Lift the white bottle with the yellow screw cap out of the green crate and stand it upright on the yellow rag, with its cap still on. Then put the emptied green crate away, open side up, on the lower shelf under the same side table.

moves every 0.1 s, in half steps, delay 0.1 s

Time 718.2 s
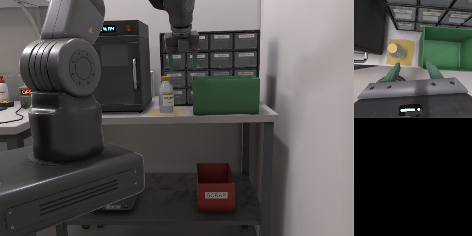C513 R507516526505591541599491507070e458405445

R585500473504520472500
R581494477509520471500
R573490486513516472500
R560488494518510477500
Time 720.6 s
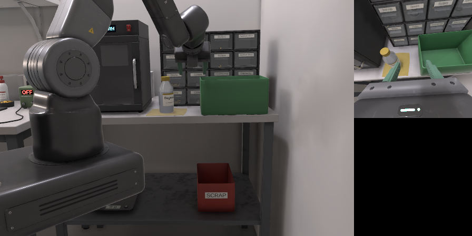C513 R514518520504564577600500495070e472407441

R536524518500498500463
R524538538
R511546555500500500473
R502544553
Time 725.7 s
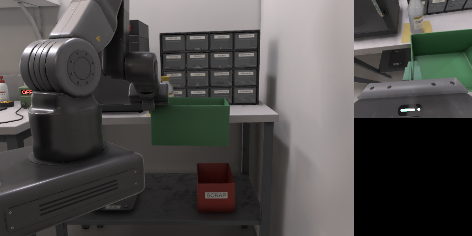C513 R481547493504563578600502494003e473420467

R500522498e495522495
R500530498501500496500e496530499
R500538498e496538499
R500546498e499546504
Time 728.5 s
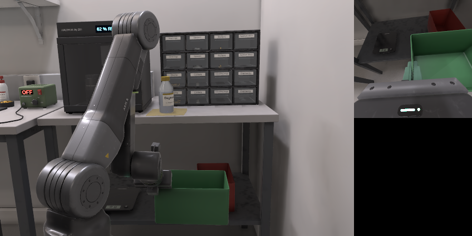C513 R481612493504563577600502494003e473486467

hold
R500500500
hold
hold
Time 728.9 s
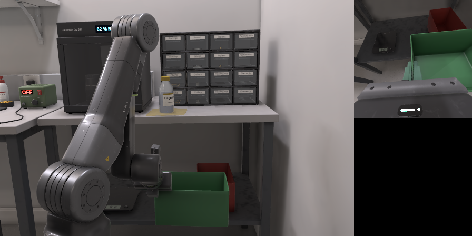C513 R481613493504563577600501494003e473487467

hold
R491504505
R478512511
R456526523499498496500
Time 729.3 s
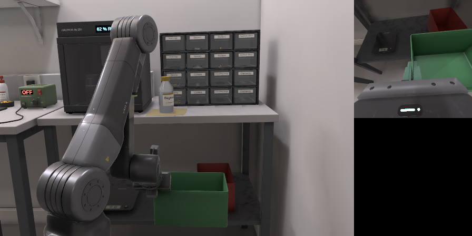C513 R479614494504563577600501494003e472488468

R436536534
R423544540
R420546546498498498500
R428544555499496496500
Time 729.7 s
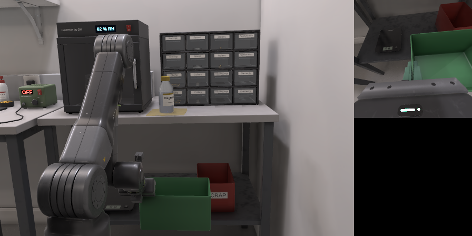C513 R465623501504564577600500494003e454499487

R445536564
R470524574
R490514584
R502508587
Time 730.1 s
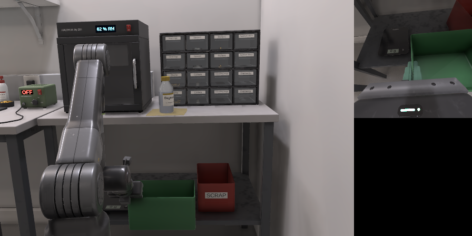C513 R455631517504564576600500496003e435505494

R504504586
R506502586
R506504586
R505504584
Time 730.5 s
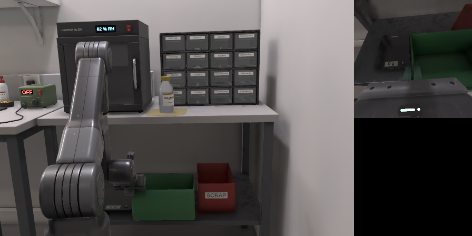C513 R456633536503565576600500496003e437503492

R506504576
R505512554
R503522531
R502524512
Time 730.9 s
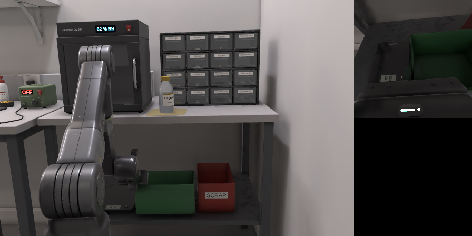C513 R456636551503565576600500496003e438506495

R502518500
R500508498
hold
hold
hold
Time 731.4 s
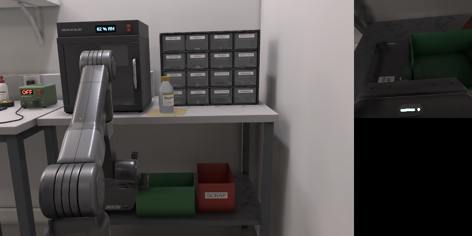C513 R456638552504564577600499496003e438510498

R501508496498502500527
hold
hold
hold
hold
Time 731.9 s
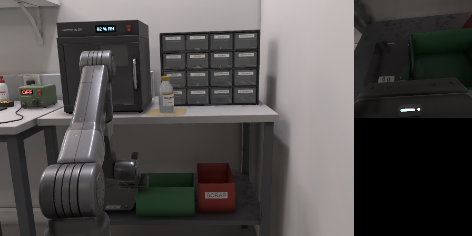C513 R456639552504565576600500495022e438510498

hold
R501492494
R500486486
R499474469
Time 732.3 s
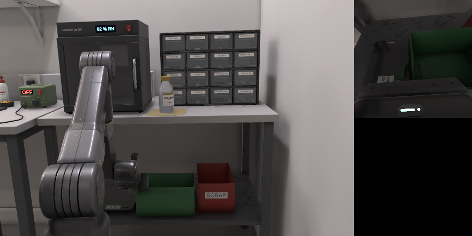C513 R456639551504565576600499495030e438510498

R496458451
R495446432
R495444418
R496454414
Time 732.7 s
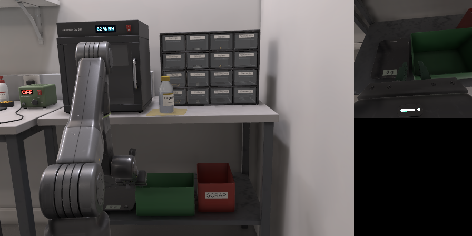C513 R456631541504565576600499495030e437502491

R497466416
R497478431
R498488453
R498496473
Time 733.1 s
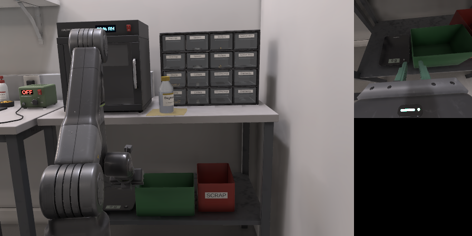C513 R455623524504565576600499495030e436494483

R500498490
hold
hold
hold
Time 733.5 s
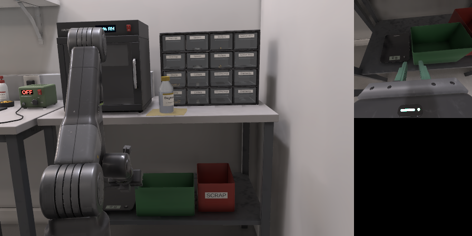C513 R455623521504565576600499495030e436494483

hold
R502500500
hold
hold
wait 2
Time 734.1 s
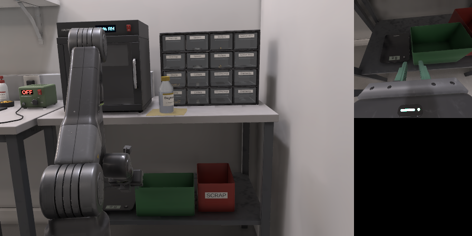C513 R455623521504565576600499495030e436494483

hold
hold
hold
hold
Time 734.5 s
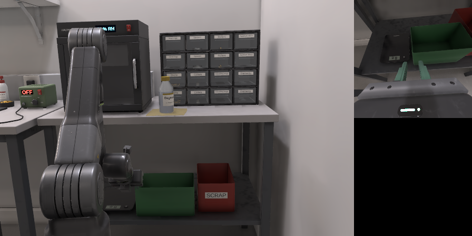C513 R455623521504565576600499495030e436494483

done
